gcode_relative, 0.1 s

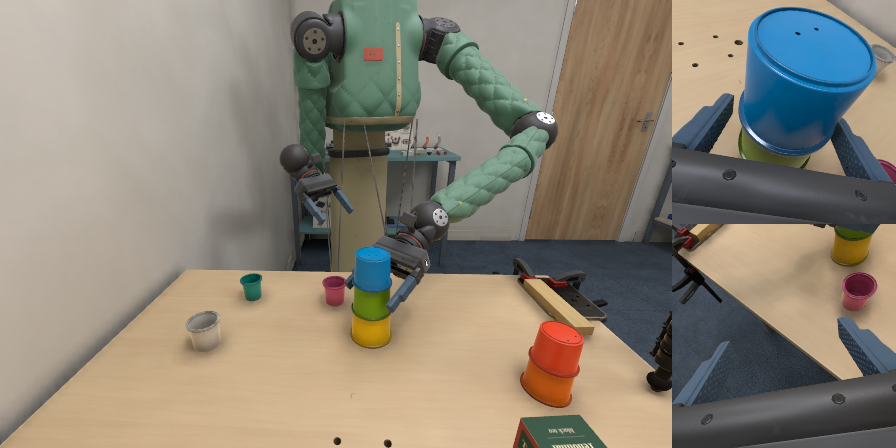R 504 -270 160, 66 41 -63, 53 -85 0, 101. L 805 -277 99, 43 -78 -45, -88 -48 0, 95. Camera 1275 -456 426, -91 22 -35, 24 97 -2

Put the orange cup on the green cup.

T2 G91 G1 X-3.4 Y8.2 Z6.0
